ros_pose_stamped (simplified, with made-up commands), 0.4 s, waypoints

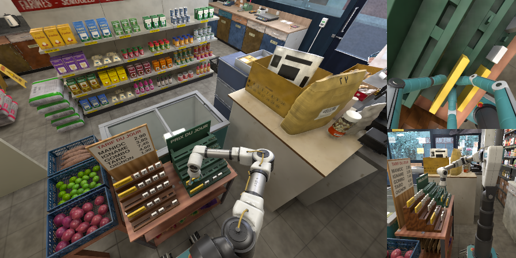R 438 -278 89, 6 2 -100, -100 -1 -6, 15, tips 0 -16 199, 9 8 199, -11 8 200. Base. Camera 45 -50 1185, 56 -33 -76, -51 -86 0
pose: {position: {x: 0.4383, y: -0.2782, z: 0.0893}, orientation: {x: -0.711, y: 0.703, z: -0.015, w: 0.025}}
gripper: {position: 0.0148}
thumb: {thumb_x: 0.0000, thumb_y: -0.0162, thumb_z: 0.1990}
index: {index_x: 0.0092, index_y: 0.0078, index_z: 0.1994}
middle: {middle_x: -0.0107, middle_y: 0.0075, middle_z: 0.1998}
base: {forward: 0.0000, left: 0.0000, turn_left: 0.000}

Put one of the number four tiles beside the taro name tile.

pose: {position: {x: 0.4379, y: -0.2774, z: 0.1039}, orientation: {x: -0.711, y: 0.703, z: -0.015, w: 0.025}}
gripper: {position: 0.0289}
thumb: {thumb_x: 0.0000, thumb_y: -0.0207, thumb_z: 0.1992}
index: {index_x: 0.0177, index_y: 0.0113, index_z: 0.1994}
middle: {middle_x: -0.0181, middle_y: 0.0111, middle_z: 0.1998}
